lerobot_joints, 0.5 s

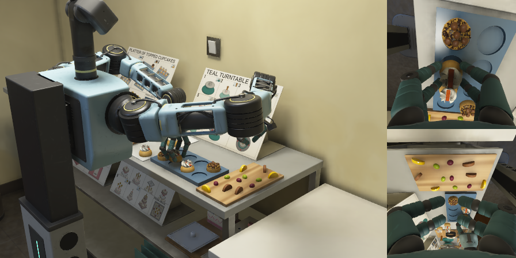R joints 107 61 -106 101 111 -78 -144, 480 -238 165, 0 28 -96, -100 -1 0, 18, tips 19 -17 109, 19 17 109, -19 17 109, -19 -17 109. L joints 98 22 -111 107 -89 70 91, 399 34 51, 0 0 -100, 99 14 0, 30, tips 19 22 131, 19 -24 131, -19 -23 131, -19 22 131. Torso joints 710. Base. Camera -552 -1180 774, 60 70 -37, 76 -65 -1
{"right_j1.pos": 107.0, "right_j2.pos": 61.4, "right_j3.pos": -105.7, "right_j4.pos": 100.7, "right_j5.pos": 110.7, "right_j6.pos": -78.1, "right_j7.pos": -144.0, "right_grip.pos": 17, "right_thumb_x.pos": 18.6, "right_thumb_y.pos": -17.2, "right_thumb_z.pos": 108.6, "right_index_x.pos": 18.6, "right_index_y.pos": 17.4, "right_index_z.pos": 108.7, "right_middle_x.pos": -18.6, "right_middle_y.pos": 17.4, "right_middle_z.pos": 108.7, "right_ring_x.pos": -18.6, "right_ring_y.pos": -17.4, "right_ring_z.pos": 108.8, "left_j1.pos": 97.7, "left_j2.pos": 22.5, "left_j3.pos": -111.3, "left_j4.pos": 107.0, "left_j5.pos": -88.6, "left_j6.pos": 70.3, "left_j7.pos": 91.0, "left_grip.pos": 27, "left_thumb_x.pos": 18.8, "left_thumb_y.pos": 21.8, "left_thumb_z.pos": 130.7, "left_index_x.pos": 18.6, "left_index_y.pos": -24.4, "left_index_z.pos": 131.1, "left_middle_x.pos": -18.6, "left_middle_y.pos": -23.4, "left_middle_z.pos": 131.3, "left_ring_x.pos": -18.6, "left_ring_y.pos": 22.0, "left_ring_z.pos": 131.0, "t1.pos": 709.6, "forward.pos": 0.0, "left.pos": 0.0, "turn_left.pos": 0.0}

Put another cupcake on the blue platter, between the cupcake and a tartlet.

{"right_j1.pos": 107.0, "right_j2.pos": 61.4, "right_j3.pos": -105.7, "right_j4.pos": 100.7, "right_j5.pos": 110.7, "right_j6.pos": -78.1, "right_j7.pos": -144.0, "right_grip.pos": 17, "right_thumb_x.pos": 18.6, "right_thumb_y.pos": -17.4, "right_thumb_z.pos": 108.7, "right_index_x.pos": 18.6, "right_index_y.pos": 17.7, "right_index_z.pos": 108.9, "right_middle_x.pos": -18.6, "right_middle_y.pos": 17.7, "right_middle_z.pos": 108.9, "right_ring_x.pos": -18.6, "right_ring_y.pos": -17.7, "right_ring_z.pos": 108.9, "left_j1.pos": 96.0, "left_j2.pos": 22.2, "left_j3.pos": -112.6, "left_j4.pos": 106.3, "left_j5.pos": -90.4, "left_j6.pos": 68.9, "left_j7.pos": 88.6, "left_grip.pos": 14, "left_thumb_x.pos": 18.7, "left_thumb_y.pos": 20.4, "left_thumb_z.pos": 130.3, "left_index_x.pos": 18.6, "left_index_y.pos": -22.9, "left_index_z.pos": 130.1, "left_middle_x.pos": -18.6, "left_middle_y.pos": -19.6, "left_middle_z.pos": 130.5, "left_ring_x.pos": -18.6, "left_ring_y.pos": 19.2, "left_ring_z.pos": 130.3, "t1.pos": 709.6, "forward.pos": 0.1, "left.pos": 0.1, "turn_left.pos": 0.0}
